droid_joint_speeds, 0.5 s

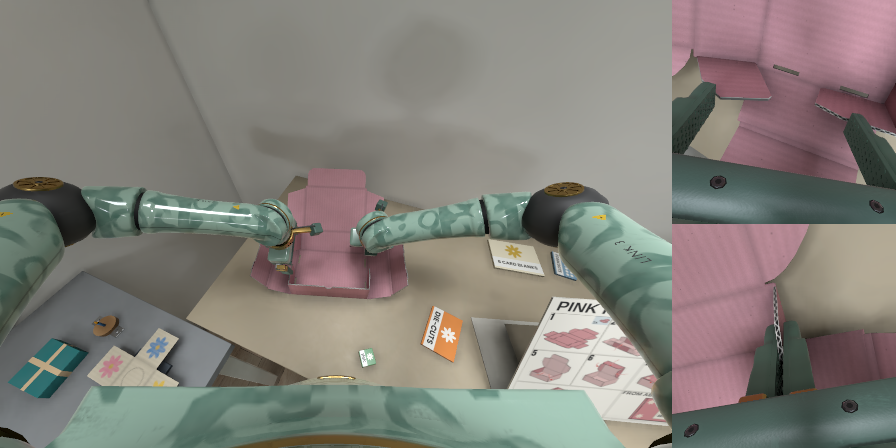R joints 78 21 -114 92 61 -73 119, 502 -94 58, 46 -4 -89, -7 -100 0, 2. L joints 80 32 -109 105 75 -77 14, 450 128 92, 27 -2 -96, -96 5 -27, 105. Torso joints 404. Base. Head 0 52. Camera 119 0 634, 62 0 -79, 1 -100 0

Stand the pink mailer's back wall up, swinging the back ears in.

[-0.23, 0.02, -0.06, 0.22, -0.71, -0.49, 0.66, 1.00, 0.00, 0.00, 0.00, 0.00, 0.00, 0.00, 0.00, 0.04, 0.000, 0.000, 0.000, 0.000, 0.00, 0.00]
